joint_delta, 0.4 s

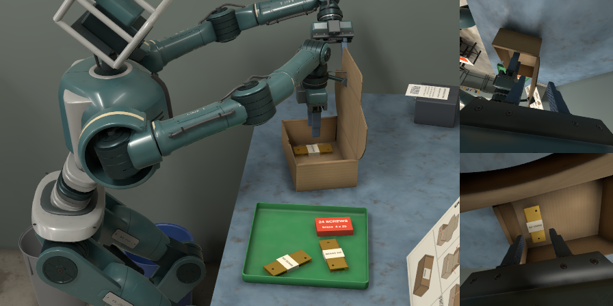R joints 104 -6 -99 52 -73 91 -123, 527 64 80, 0 -1 -100, 0 -100 1, 52. L joints 99 31 -79 42 -51 95 -70, 604 187 194, -2 -71 -70, 100 -1 -2, 44. Torso joints 237. Base. Camera 204 -1674 1040, 5 86 -51, 100 -8 -4

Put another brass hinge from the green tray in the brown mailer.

R550667506658514522565510 L500500500501500500500500 B500500500
